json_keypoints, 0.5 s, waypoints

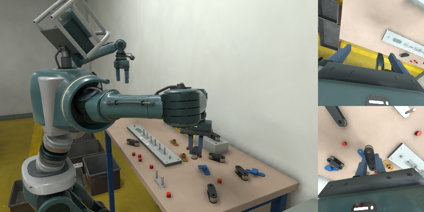R 392 -328 940, 1 -1 -100, -63 77 -1, 23. L 421 365 1130, 0 0 -100, 0 -100 0, 110. Base. Camera -164 -906 1316, 54 80 -25, 83 -56 0
{"right": {"points": [391.2, -326.9, 1059.9, 405.8, -344.2, 940.1, 378.8, -311.0, 939.6]}, "left": {"points": [421.3, 364.6, 1250.0, 421.4, 299.5, 1130.1, 421.2, 429.5, 1130.0]}, "base": [0.0, 0.0, 0.000]}

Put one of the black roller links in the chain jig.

{"right": {"points": [372.2, -209.4, 1056.8, 381.7, -211.4, 936.7, 362.1, -205.5, 936.9]}, "left": {"points": [421.5, 364.4, 1249.3, 421.6, 299.3, 1129.4, 421.5, 429.3, 1129.3]}, "base": [-0.1, 0.0, 0.000]}
